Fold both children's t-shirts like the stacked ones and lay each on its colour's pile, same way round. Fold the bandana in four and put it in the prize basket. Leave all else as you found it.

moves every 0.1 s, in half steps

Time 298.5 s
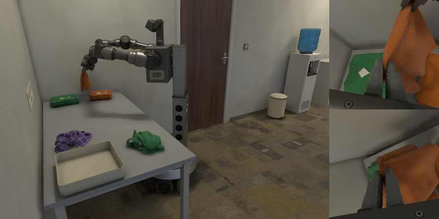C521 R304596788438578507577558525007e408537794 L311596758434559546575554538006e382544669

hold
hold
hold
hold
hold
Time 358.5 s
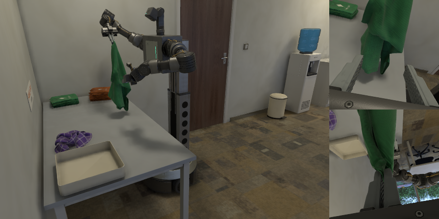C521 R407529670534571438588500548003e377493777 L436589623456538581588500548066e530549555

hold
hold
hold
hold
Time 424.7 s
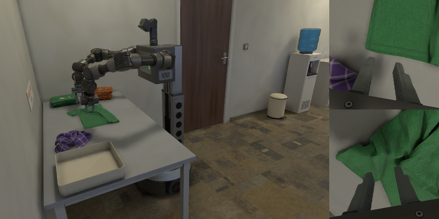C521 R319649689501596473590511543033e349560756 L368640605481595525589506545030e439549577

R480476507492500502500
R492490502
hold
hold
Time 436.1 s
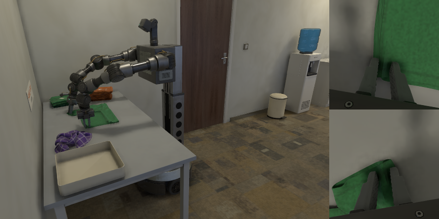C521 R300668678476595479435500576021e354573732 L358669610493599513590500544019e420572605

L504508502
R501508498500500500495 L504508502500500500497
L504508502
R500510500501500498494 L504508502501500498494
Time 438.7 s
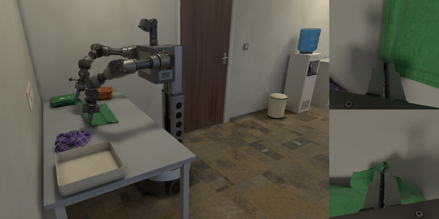C521 R317639685464590474442500581004e350549757 L363660613477597503587520545005e428562589

R569470533494506506500 L517490507494500511500
R571478532494504506500 L515490506494500511500
R573484533495504504500 L516492509494500511500
R573492533497504505500 L519496508494498511500
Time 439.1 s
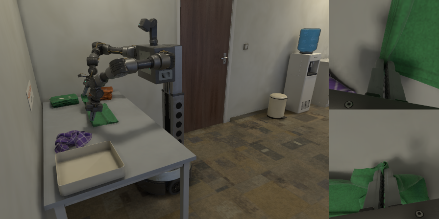C521 R329634690459587472444501583004e350547766 L366658614470596500586527544005e431560585

R573500533496504507500e502492505 L519498508494498511500
R571510532494504506500e500498496 L517500507494500511500
R570518534494506506500 L517502507494500511500
R567526532494506506500 L517504507493500512500
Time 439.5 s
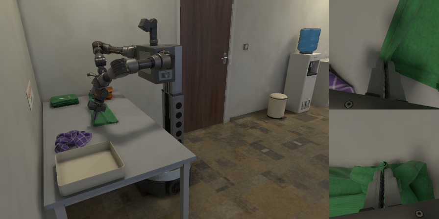C521 R343634697455584470447501585004e350546766 L369658615463593496583535544005e433560583

R565534531494504506500 L517506507493498512500
R559540525494504506500 L515508506494498511500
R555546525495504504500 L513510505494500511500
R548552521494504506500 L511512504494500511500
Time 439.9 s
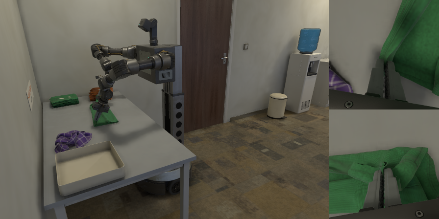C521 R357642703450581468450503586004e350552756 L373659617455589491579544542005e434562581

R541558520494506506500e510544389 L510514503494498511500
R537564516494506506500e524536356 L507516504494498511500
R527568513494506506500e542544327 L505518503494500511500
R517570507494504506500e544574365 L504518500494500511500
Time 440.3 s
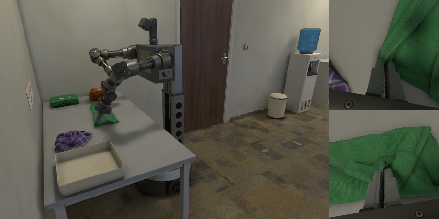C521 R364654706445577467452504588004e353560731 L374662618449585487575551541005e434565581

R507570504495504504500e530590437 L506520501494500511500
R501544503e508562489 L502508501
R497520505497502501500e503522504
Re501500503
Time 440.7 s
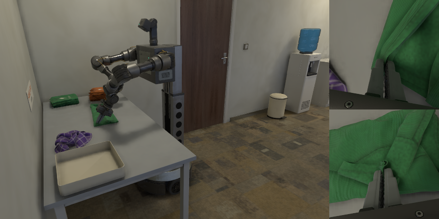C521 R365664707444575466454506588004e357573724 L375665618445582485573556540005e435569581

hold
hold
hold
hold
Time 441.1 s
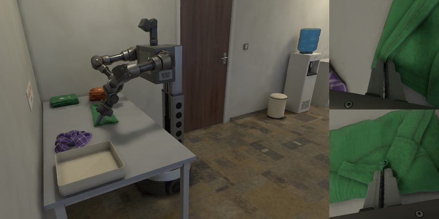C521 R365664707443575466454506588004e357572724 L375665618445582485573556540005e435569581

hold
L500500500
hold
L499500502
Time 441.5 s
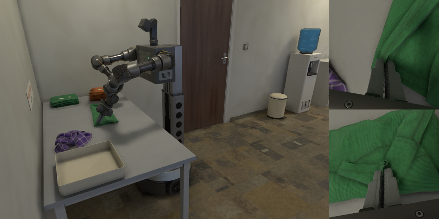C521 R365664707443575465454506588004e357572724 L375665618445582485573556540005e435569581

hold
hold
hold
R494474499504500500500e486474522
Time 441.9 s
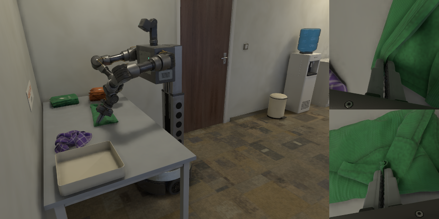C521 R365664707443575465454506588004e357572724 L375665618445582485573556540005e435569581

R486450497506498497500e467444585
R479432493507496495500e457426625 Le498494504
R478436490506496494500e467436619
R469440485507496495500
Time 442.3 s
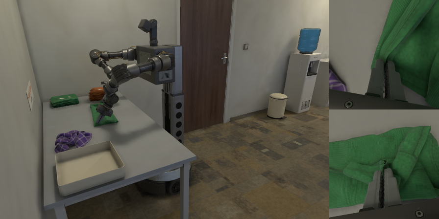C521 R362655706445577468453503588004e351560742 L375665618445582485573556540005e434568582

R461456479507496492500
R454462475507496492500
R450462475505496491500
R452464476507496492500
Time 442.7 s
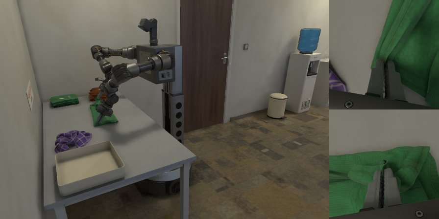C521 R354646702450581470451501587004e349554759 L375665618445582485573556540005e434568582

R450466475507496492500
R441474470508494490500
R431486464507494488500
R423494462508494486500e501490498
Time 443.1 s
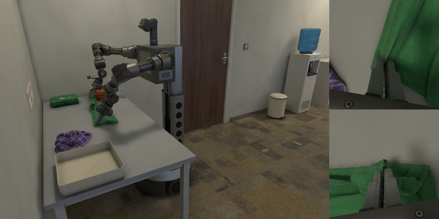C521 R341640696457586473448500585004e350550765 L375665618445582485573556540005e434568582

R423498462509492487500
R434502466508492490500
R446508473507494492500
R453512477507496492500
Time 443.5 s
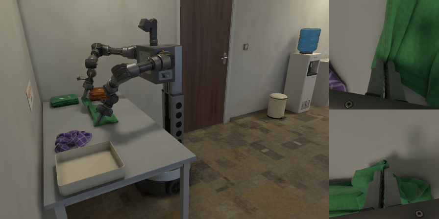C521 R329640690465590476444500583004e350549761 L375665618445582485573556540005e434568582

R460512481506496494500
R495506497501500498500
R531498515497502505500
R555490528493504508500
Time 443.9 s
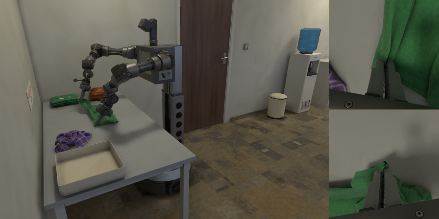C521 R326642688467592477443500582004e350550759 L374665618445582485573555540005e434568582

R561490531492504510500
R559500530492506510500e501498523
R558514527492508511500e500506509
R558520527492508511500
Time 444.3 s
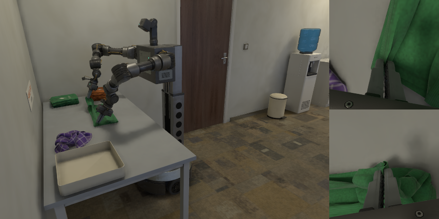C521 R338641694460588474446501584004e350550764 L375665618445582485573556540005e434568582

R558522527492508511500
R552528526492506511500
R547538523492504510500
R541542520492504510500
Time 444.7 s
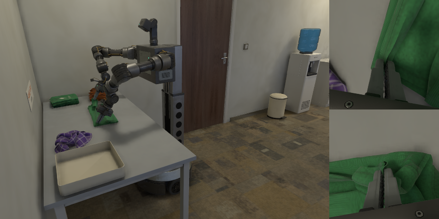C521 R348647699452583471450502587004e349556763 L375665618445582485573556540005e434568582

R541544518492504510500
R534546514492504507500
R526550512494504506500
R519552511494506506500
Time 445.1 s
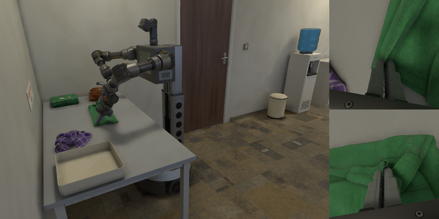C521 R355656702447579468452503588004e350567761 L375665618445582485573556540005e434568582

R519548508493504505500
R511532504
Re504512514
hold
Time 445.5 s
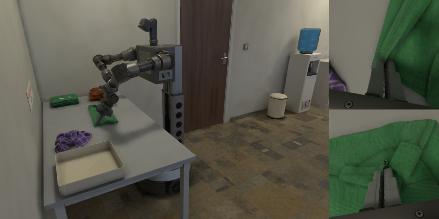C521 R357663703444576467454505589004e351575763 L375665618445582485573556540005e434568582

hold
hold
hold
hold
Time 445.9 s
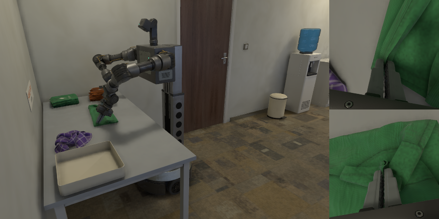C521 R357663703445576467454505589004e351575763 L375665618445582485573556540005e434568582

hold
hold
hold
hold
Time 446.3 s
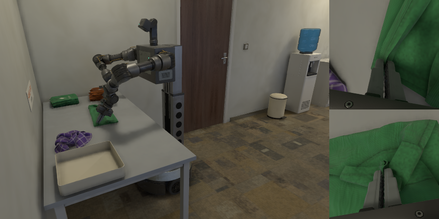C521 R357663703445576467454505589004e351575763 L375665618445582485573556540005e434568582

hold
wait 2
R502500501500500500514 L500500500500500500515
hold
L500500500499498502500
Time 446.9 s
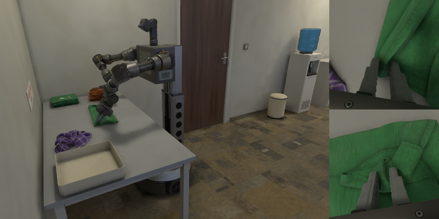C521 R357663703445576467454505589018e351575763 L375665618445582485573556540020e434568582

hold
R500498500500500500504 L502498501502500501505
R507494504 L511496506504500497500
R514488508499500497500 L522496510504500493500
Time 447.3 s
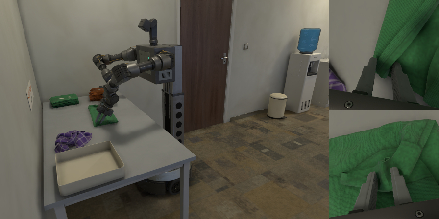C521 R358662703445576467454505588022e351574762 L376664619446583486573555541025e434568582

R524478511501500494500 L533494518506502489500
R525468516505500491500 L539490521508502486500
R513458514505500487500 L538478514511506483500
R500454513505502478503 L534466500513510484503
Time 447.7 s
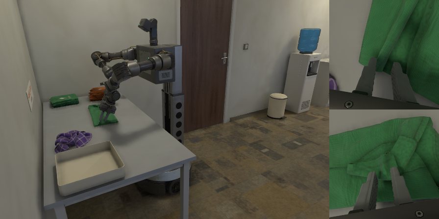C521 R362657705449580468454506588022e350568756 L382662622452587491578547542025e435565580

R491450513502502471500 L531456494515512485500
R492448511500500470509 L530454496514514487506
R485448506497502471500 L527460488510514490500
R477448496494504469500 L523466478508516493500e542468466
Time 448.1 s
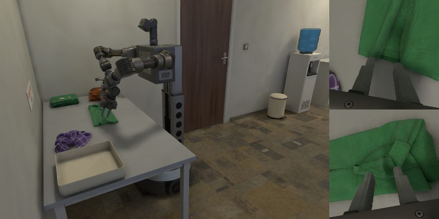C521 R359646708467589468458516589031e351557774 L389653620461592503586536537031e443558573

R471448491489504469500 L521470475509516496500e547472464
R470446493489504469500 L521470475508516498500e549476465
R472446496489504469500 L522470476508516498500e550482466
R472446496492504468500 L522470476508516498500e552484467
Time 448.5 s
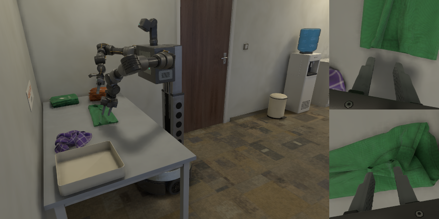C521 R353635706485591463465530589031e354551788 L393647615463592513590532529031e452553566

R471448495492504468500 L523470474510516499500e553480470
R470448493492504468500 L522470473510516499500e551480473
R472450494492504468500 L522470473510516499500e550484475
R475452496493504471500 L520470477507514499500
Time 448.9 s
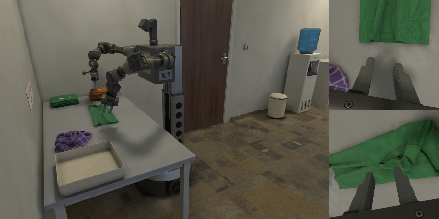C521 R347625705503591458475542588031e357547793 L397641609466591522593529521031e462549560

R483466498496502482500 L512480486504510500500
L507492495
R498498499501500498500
hold
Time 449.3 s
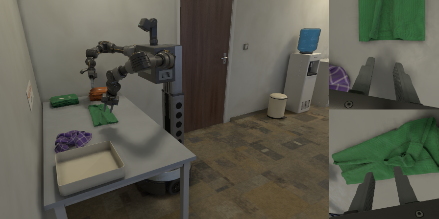C521 R346622705508590457478544587031e357546793 L398640608467591525594529519031e466548558

hold
R505518498509494496496
R509536496519488490500
R510548494527484485500
